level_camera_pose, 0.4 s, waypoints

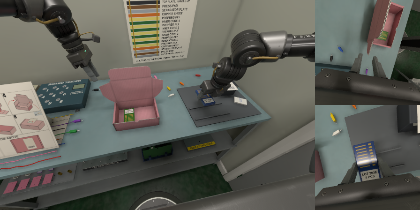R 246 417 448, -5 94 33, 98 -2 20, 58. L -280 306 461, 22 98 -2, 18 -6 -98, 30. Base. Head -10 47. Camera 538, 0 73 68, 100 0 0
R562604362495594533598498520058 L430577365522598498518494402030 B500500500 E500500

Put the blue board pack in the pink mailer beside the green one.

R524604355494594534598500518054 L430576365522598498518494402030
